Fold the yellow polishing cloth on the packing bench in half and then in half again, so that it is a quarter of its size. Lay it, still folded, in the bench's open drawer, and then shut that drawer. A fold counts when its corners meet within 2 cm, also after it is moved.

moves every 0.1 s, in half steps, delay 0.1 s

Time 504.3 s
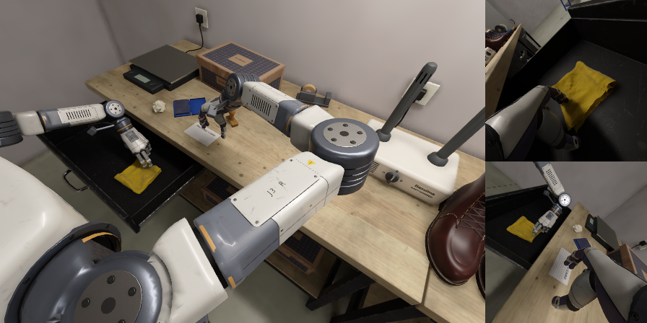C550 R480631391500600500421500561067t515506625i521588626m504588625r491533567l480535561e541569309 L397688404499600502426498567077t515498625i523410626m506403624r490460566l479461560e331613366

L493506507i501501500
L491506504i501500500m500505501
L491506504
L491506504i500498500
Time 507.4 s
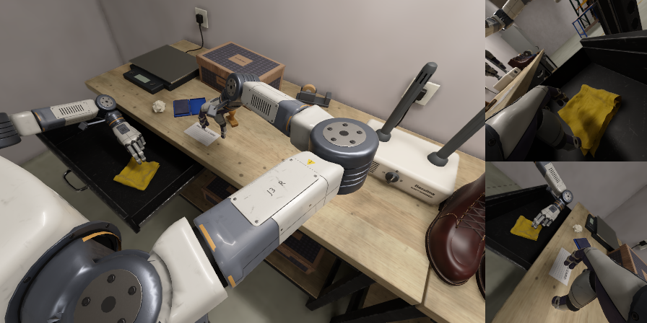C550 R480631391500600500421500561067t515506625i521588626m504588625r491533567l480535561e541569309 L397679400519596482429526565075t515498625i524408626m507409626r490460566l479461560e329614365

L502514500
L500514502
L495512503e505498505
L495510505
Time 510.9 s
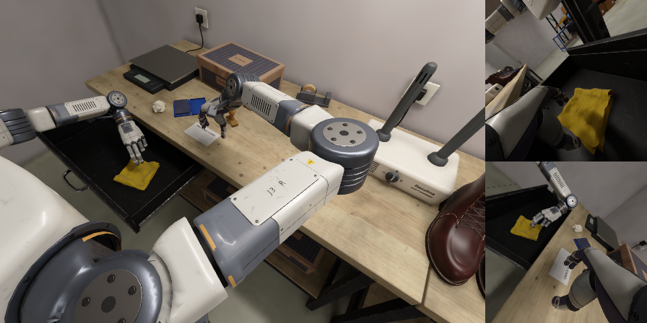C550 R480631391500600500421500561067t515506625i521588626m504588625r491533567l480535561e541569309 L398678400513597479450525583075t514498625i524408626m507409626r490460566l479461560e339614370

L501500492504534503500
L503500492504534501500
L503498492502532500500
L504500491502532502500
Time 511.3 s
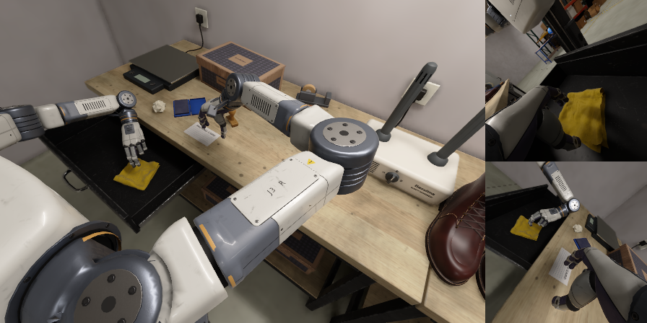C550 R480631391500600500421500561067t515506625i521588626m504588625r491533567l480535561e541569309 L398678398507597479472522593075t514498625i524408626m507409626r490460566l479461560e344612373

L501500492502528502500
L501500496502520500500
L500500498500510500500
hold
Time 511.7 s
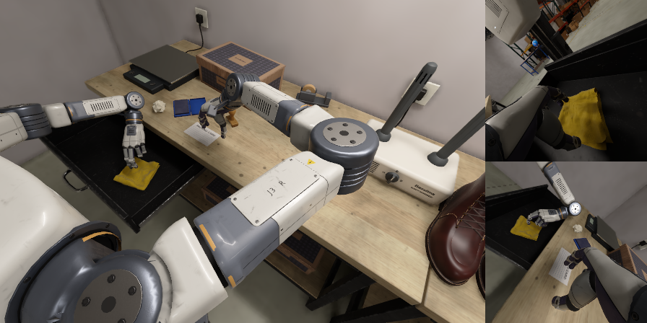C550 R480631391500600500421500561067t515506625i521588626m504588625r491533567l480535561e541569309 L398678397502598479490521597075t514498625i524408626m507409626r490460566l479461560e348612374

hold
L500500500500500500500
hold
L502498500500496500500t501490500i499511500m500512500
L504498501502486500500
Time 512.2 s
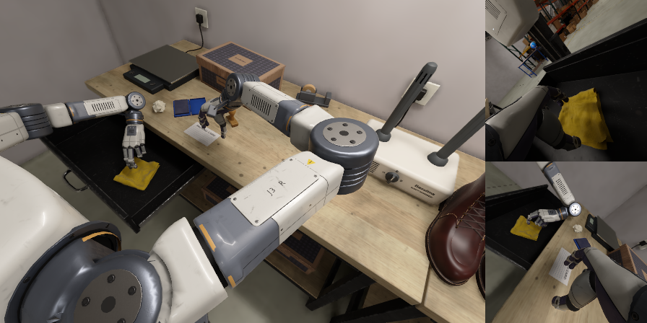C550 R480631391500600500421500561067t515506625i521588626m504588625r491533567l480535561e541569309 L398678396502598479492521597074t515498625i524409626m507409626r490460566l479461560e349612374

L504498503500476500500t500491499i500510499m500512499
L503498505498468498500t500491500i500511500m500513500
L505498505494462497500t500490500i500512500m500512500
L505498505492462497500t500490500i500512500m500507500e475502491
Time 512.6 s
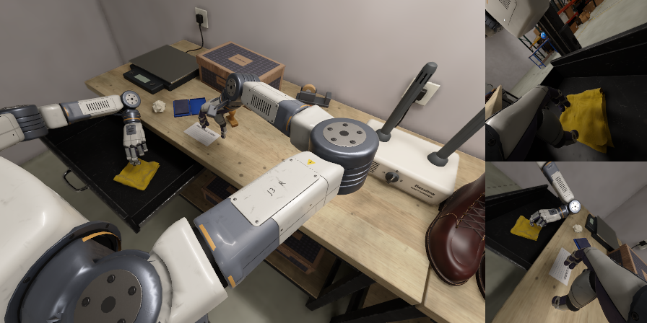C550 R480631391500600500421500561067t515506625i521588626m504588625r491533567l480535561e541569309 L399677397506598479474522594043t515484625i524425626m507428626r490460566l479461560e346613373

L507498505491462496500t500490500i500506500m500506500
L507498505489462494500t500498500i500501500m500502500
L507500505487462492500t500492498i499505499m500507498r500500499l500500499
L507500505486464489500t500496500i500502500m500501500r500500501l501500500
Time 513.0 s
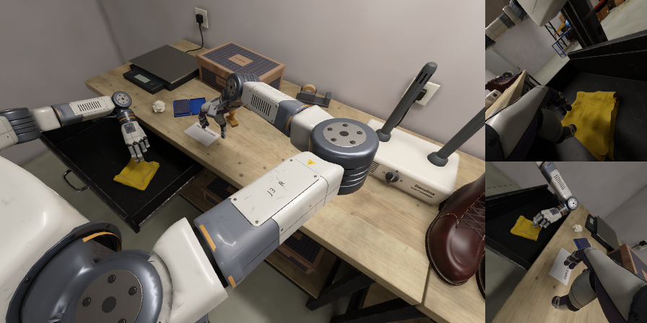C550 R480631391500600500421500561067t515506625i521588626m504588625r491533567l480535561e541569309 L401676398516595475450530581027t515475625i524433625m507434626r490460566l479461560e341614371

L508502503484468487500t500490498i500505499m500504499r500500499l500500499
L508502503482470485500t500500501i501500500m500498500r500500501l500500501
L506506503479474480500m500498500
L506508503478480476500
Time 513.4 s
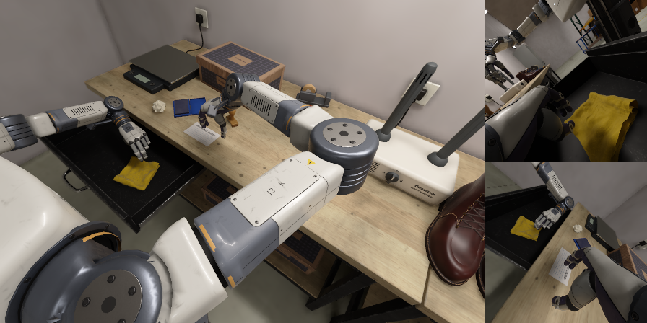C550 R480631391500600500421500561067t515506625i521588626m504588625r491533567l480535561e541569309 L403677399531590469437544563017t515469624i524437625m507437625r490460566l479461560e338617367

L506512503478486476500t500501500
L506512503478492476500
L506514501482496478500
L506512501485498481500
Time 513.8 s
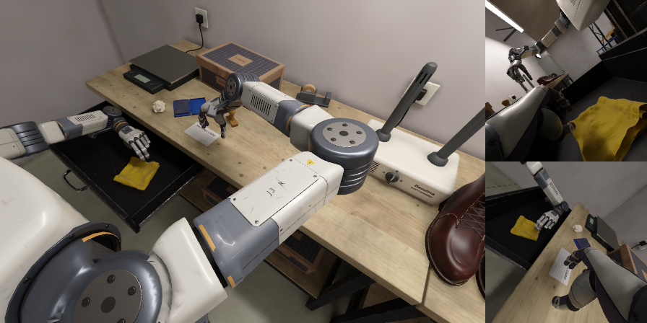C550 R480631391500600500421500561067t515506625i521588626m504588625r491533567l480535561e541569309 L405678399550576459441565549020t515471624i524436625m507435625r490460567l479461560e343623366

L504512501488500486500
L502510498492502490500
L502506498495502493500
L500502500498500498500
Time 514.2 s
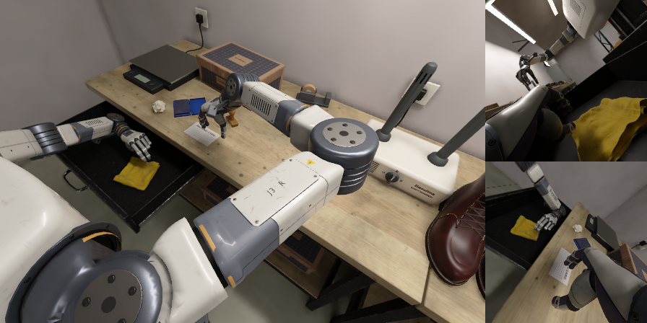C550 R480631391500600500421500561067t515506625i521588626m504588625r491533567l480535561e541569309 L406680399557567453448574543020t515471624i524436625m507435625r490460567l479461560e355625368

hold
L498500500
hold
hold
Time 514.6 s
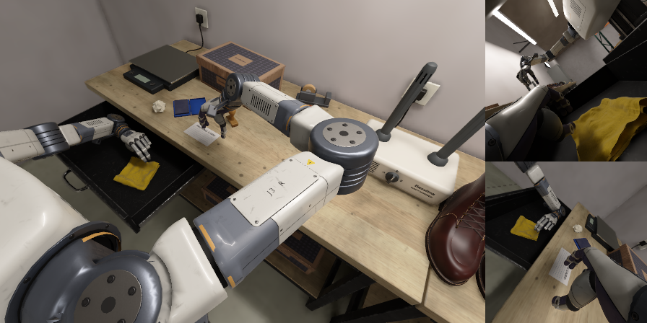C550 R480631391500600500421500561067t515506625i521588626m504588625r491533567l480535561e541569309 L406680399557567453448574543020t515471624i524436625m507435625r490460567l479461560e357625368

L502500502507500495500
L502500502514500490500
L501500504521500487500
L501498504525500484500
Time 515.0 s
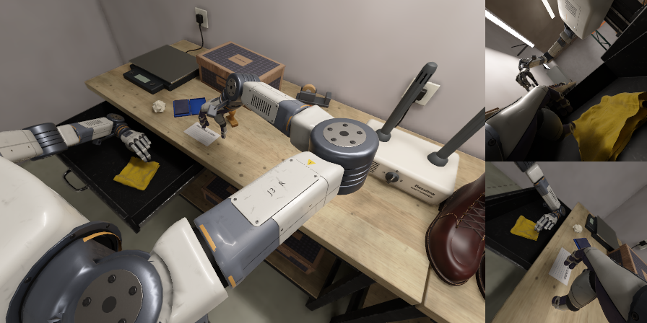C550 R480631391500600500421500561067t515506625i521588626m504588625r491533567l480535561e541569309 L406680399560567457452573548020t515471624i524436625m507435625r490460567l479461560e355625367

L501498506528500483500e472496495
L501500504528500483500
L501500506528500483500
L501500504528502483500
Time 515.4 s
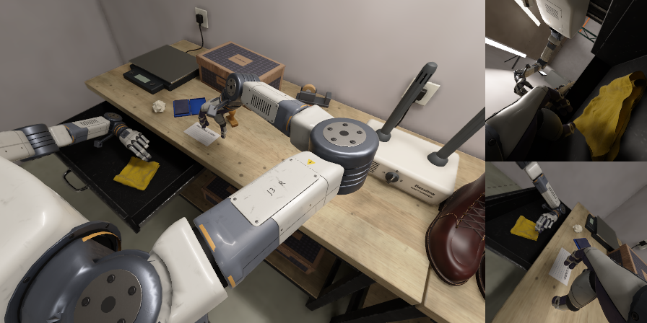C550 R480631391500600500421500561067t515506625i521588626m504588625r491533567l480535561e541569309 L407680401569567471460568562020t515471624i524436625m507435625r490460567l479461560e350625366

L501500506528500483500
L501500504528500483500
L501500506528500483500
L501500506528500483500
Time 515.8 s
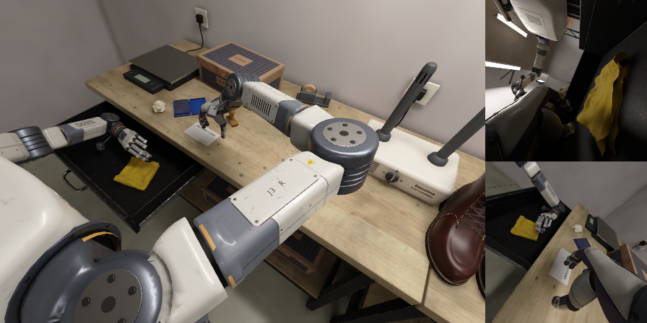C550 R480631391500600500421500561067t515506625i521588626m504588625r491533567l480535561e541569309 L408680402577562484469558575020t515471624i524436625m507435625r490460567l479461560e346626364

L501502504523500486500
L502500502516500489500
L502500502509500494500
hold
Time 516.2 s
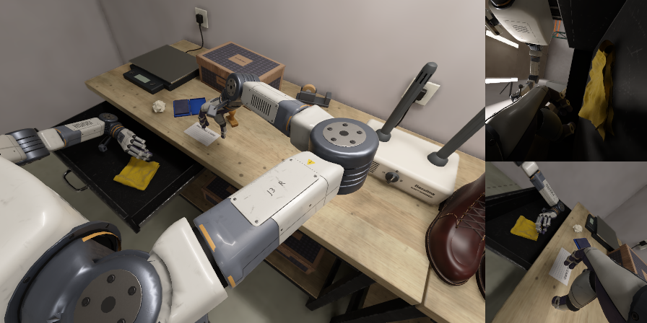C550 R480631391500600500421500561067t515506625i521588626m504588625r491533567l480535561e541569309 L408680404582556493474549583020t515471624i524436625m507435625r490460567l479461560e343627362

L500500500
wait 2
L490496498496498509500
L480492496492494521500
L470488495491492529500e444474494
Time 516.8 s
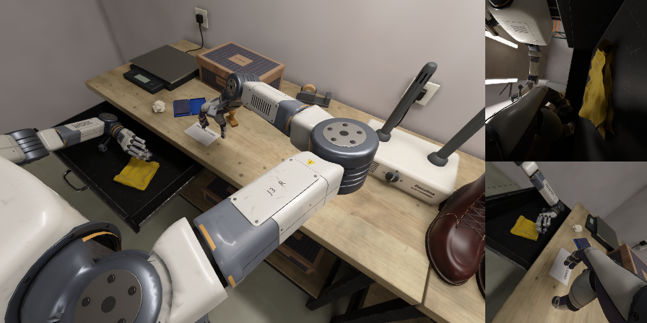C550 R480631391500600500421500561067t515506625i521588626m504588625r491533567l480535561e541569309 L407680404581558493473549583020t515471624i524436625m507435625r490460567l479461560e342627362

L469486494490492533500
L466488496488492532500
L466496498488490534500
L468502498488490534500
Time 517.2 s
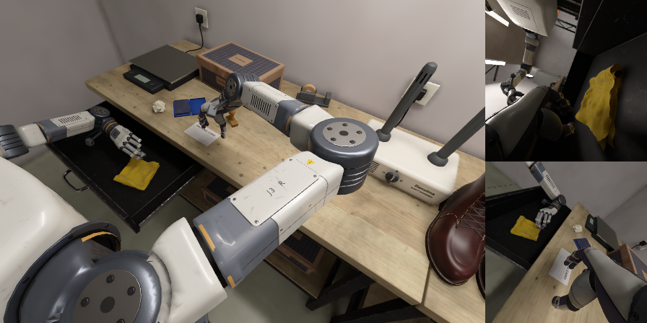C550 R480631391500600500421500561067t515506625i521588626m504588625r491533567l480535561e541569309 L400678402567574492457547577020t515471624i524436625m507435625r490460567l479461560e331621361

L469508501490490533500
L473512503491492527500
L479514504493496519500
L483514505496498509500
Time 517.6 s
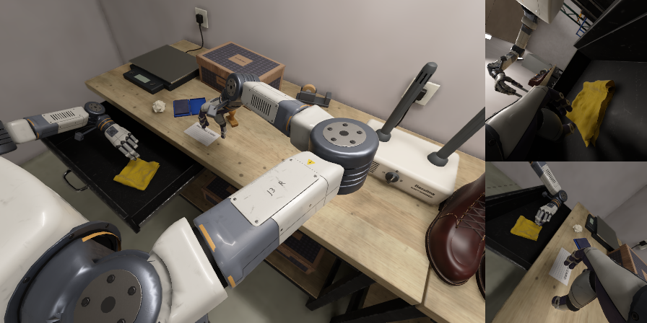C550 R480631391500600500421500561067t515506625i521588626m504588625r491533567l480535561e541569309 L393680402549587490442541570020t515471624i524436625m507435625r490460567l479461560e326617360

L489514506
L493508505
hold
hold
